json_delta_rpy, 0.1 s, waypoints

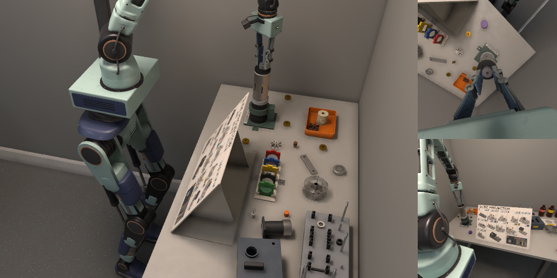R 477 239 269, 1 0 -100, -85 53 -1, 26. Base. Camera 697 -1123 1109, -22 71 -66, 95 30 0

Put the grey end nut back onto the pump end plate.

{"arm": {"position": {"x": -0.5, "y": -1.0, "z": -1.9}, "rotation": {"roll": -0.2, "pitch": 0.1, "yaw": 0.5}, "grip": 0.29}, "base": {"forward": -0.5, "left": 0.5, "turn_left": 0.0}}
